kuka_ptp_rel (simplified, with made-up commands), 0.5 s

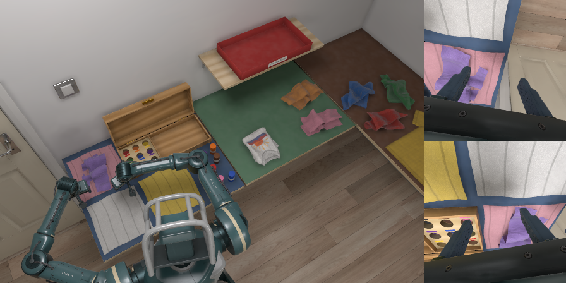R joints 93 5 -90 79 77 -82 62, 525 63 110, 30 8 -95, -23 97 1, 80. L joints 92 48 -89 89 82 -80 38, 567 260 108, 27 -2 -96, 7 100 0, 80. Torso joints 261. Base. Camera -279 81 1570, 46 -28 -84, -49 -87 2

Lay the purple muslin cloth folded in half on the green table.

L: PTP_REL {A1 -2.16, A2 -2.34, A3 0.19, A4 -3.00, A5 -2.97, A6 5.16, A7 -2.94}
L: GRIP(27.6)
